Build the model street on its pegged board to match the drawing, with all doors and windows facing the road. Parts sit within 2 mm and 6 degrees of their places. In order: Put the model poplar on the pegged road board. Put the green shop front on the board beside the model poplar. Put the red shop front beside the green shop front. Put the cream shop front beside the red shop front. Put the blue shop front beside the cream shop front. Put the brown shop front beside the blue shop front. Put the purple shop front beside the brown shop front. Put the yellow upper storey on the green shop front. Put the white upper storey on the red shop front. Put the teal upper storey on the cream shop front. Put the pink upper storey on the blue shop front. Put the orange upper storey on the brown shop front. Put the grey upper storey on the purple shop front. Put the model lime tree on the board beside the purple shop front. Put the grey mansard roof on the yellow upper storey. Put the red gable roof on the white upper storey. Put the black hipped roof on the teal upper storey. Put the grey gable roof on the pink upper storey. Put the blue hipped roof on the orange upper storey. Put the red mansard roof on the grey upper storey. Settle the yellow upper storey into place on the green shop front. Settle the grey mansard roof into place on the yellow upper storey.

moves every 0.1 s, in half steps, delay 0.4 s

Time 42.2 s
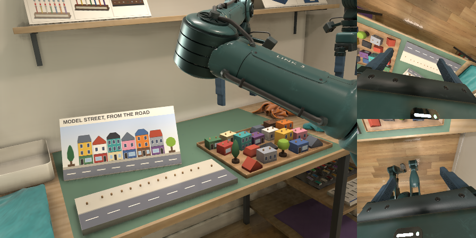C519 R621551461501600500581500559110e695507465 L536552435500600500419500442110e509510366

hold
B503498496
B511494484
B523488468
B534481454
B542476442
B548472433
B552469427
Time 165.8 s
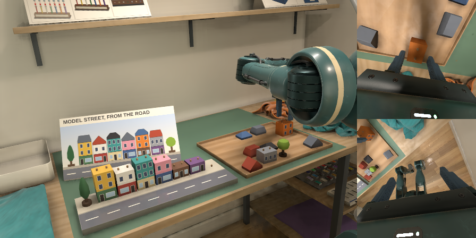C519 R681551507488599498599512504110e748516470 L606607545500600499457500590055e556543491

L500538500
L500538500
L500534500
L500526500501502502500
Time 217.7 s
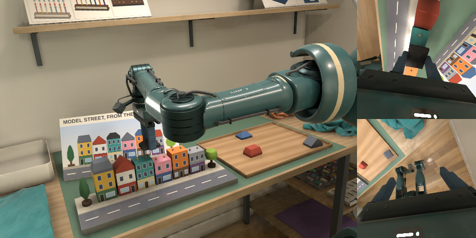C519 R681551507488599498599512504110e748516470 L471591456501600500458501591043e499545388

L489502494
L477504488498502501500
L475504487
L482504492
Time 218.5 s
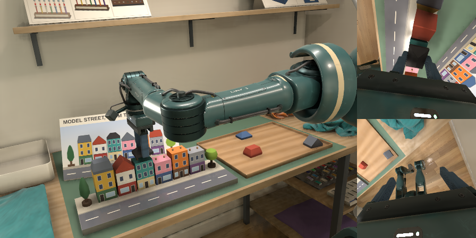C519 R681551507488599498599512504110e748516470 L466594454500600499459501591043e499545387

L500514503
hold
hold
L500504500500500500512
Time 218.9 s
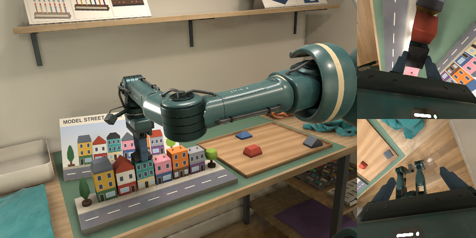C519 R681551507488599498599512504110e748516470 L465597454499600499459501591043e499545387

hold
hold
hold
L500496500
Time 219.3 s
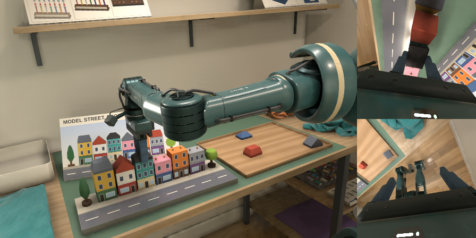C519 R681551507488599498599512504110e748515470 L465598454500600499459500591043e499545387

L500472500
L505448503
L529440512500502500500e500506503
L559448523
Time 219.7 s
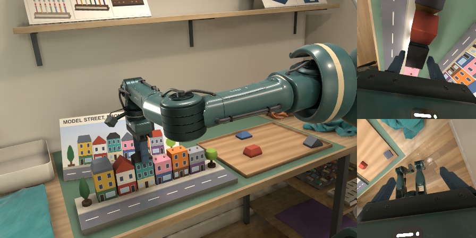C519 R681551507488599498599512504110e748516470 L465598454500600499459500591055e499545387

L586474532
L602502539
L608516542500502500500
L610518542
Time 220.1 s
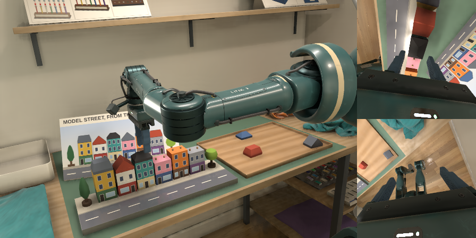C519 R681551507488599498599512504110e748515470 L469588455499600500460500591055e499545387

L610518542502502499500
L609520540500502497500
L608520542
L609520543500502497500
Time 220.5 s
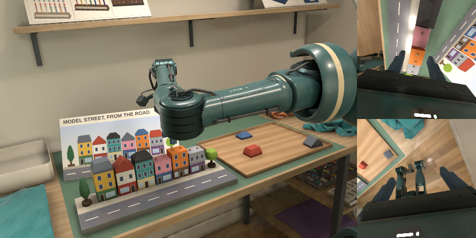C519 R681551507488599498599512504110e748515470 L490588463498600499460500592055e499545389

L610518542
L612518541502502499500
L606518540
Re500502500 L608518542502502499500e502480607
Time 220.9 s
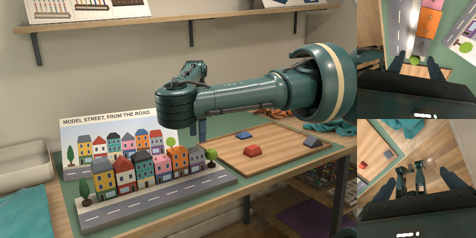C519 R681551507488599498599512504110e748515470 L512592471499600499461500592055e496542397

L608518542
L609516543500502500500
L608518539499504498500
L608518542
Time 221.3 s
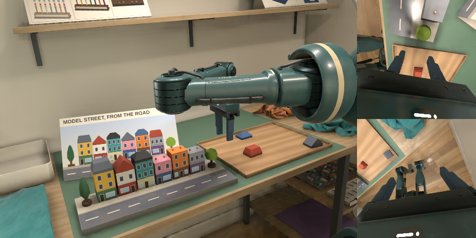C519 R681551507488599498599512504110e748515470 L535596480499600500462500593055e494539414

L608518542502502499500e553494616
L608518542e560494609
L609518540502502499500e573500606
L609520540e579508598
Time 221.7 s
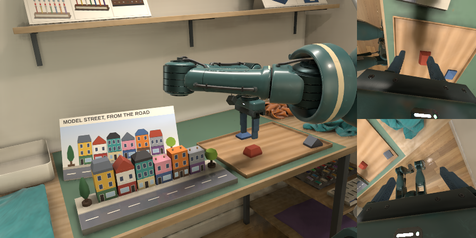C519 R681551508488599498599512504110e748516470 L558600488499600499464501593055e498536439

L606518540502502499500e587510589
L609518540e589510579
L608518542502502499500
L608518542
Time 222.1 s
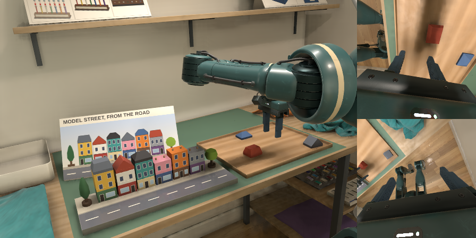C519 R681551507489599498599512504110e748516470 L580604496499600499465500594055e511535463

L603518540
L595522537502502499500
L576522530
L557520523e557512517
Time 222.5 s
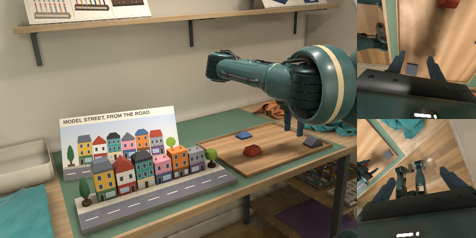C519 R681551508488599498599512504110e748516470 L603608505499600500466500594055e530537480

L529514512
hold
hold
hold
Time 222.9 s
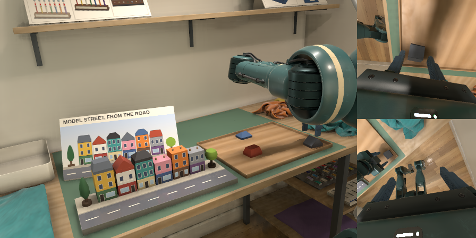C519 R681551508488599498599512504110e748516470 L621612511500600500467500594055e549542489

hold
hold
L498500501
hold
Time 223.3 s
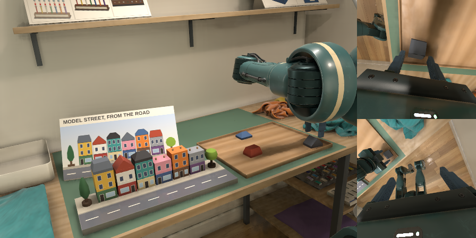C519 R681551507488599498599512504110e748515470 L623613512500600500467500594055e553543490

L498500501
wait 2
L500514500
L499528498
L499540498
L500542500
L502536499
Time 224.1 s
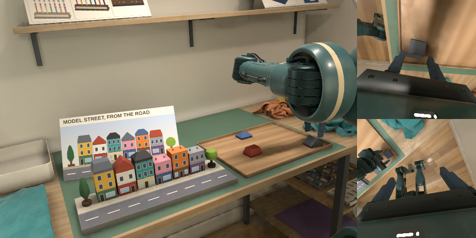C519 R681551507488599498599512504110e748515470 L623613512500600500467500594055e553543490

L500526500
L500514500
L500506500
hold
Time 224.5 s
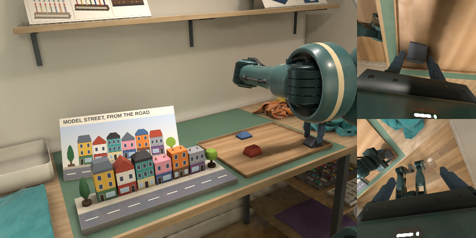C519 R681551507488599498599512504110e748515470 L623620512500600500467500594055e553547490

L500500500498500501460
L500500500498500501460
L500498500500500500460
L500500500500500500460
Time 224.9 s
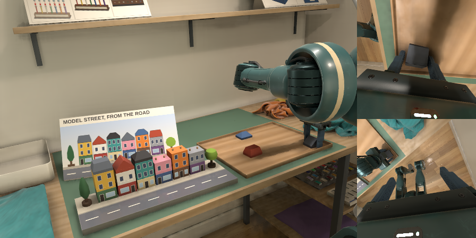C519 R681551507488599498599512504110e748515470 L623624512500600500467500594055e554549490

L500500500500500500490
L500500500500500500490
L500500500500500500490
hold
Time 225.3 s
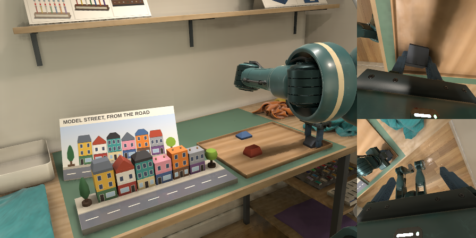C519 R681551507488599498599512504110e748515470 L623624512500600499467500594044e554549490

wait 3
L499474498
L492448497e487466500
L467434489e459452493
L439438479500498500500
